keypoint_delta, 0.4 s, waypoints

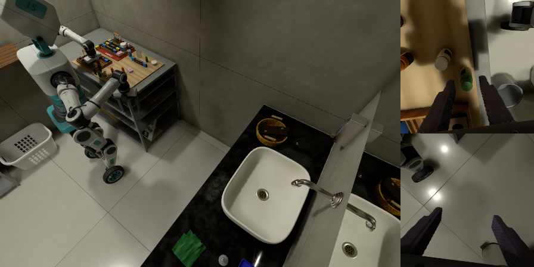R -423 974 906, 0 100 0, 100 0 2, 87. L -860 1118 1481, -14 98 10, -59 0 -81, 41. Base. Camera 2007, 1 80 60, 100 -1 0

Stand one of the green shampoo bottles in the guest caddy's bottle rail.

R500500500500500500500500500 L500499501515501519485501478 B500500500
